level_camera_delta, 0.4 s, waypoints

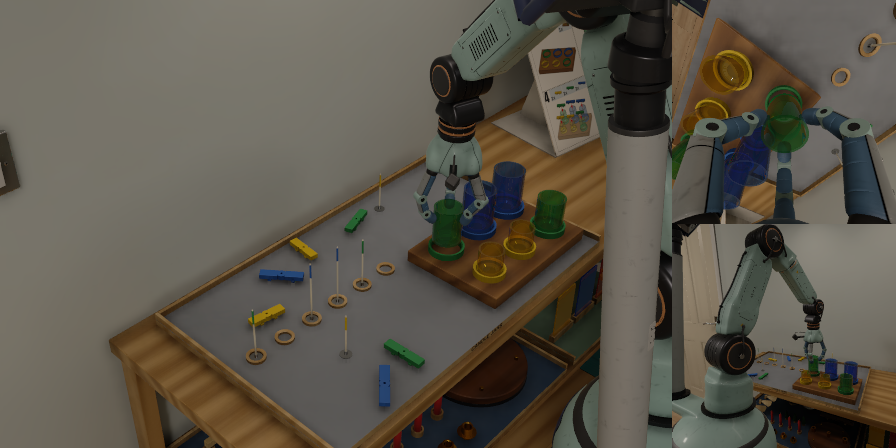R 187 829 1199, 0 100 0, -78 0 62, 45, tips 0 -30 146, 28 16 146, -25 15 146. Base. Camera 948, 0 58 81, 100 1 0

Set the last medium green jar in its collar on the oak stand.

R501505501500501499485t500512496i487491495m513490495 B500499500
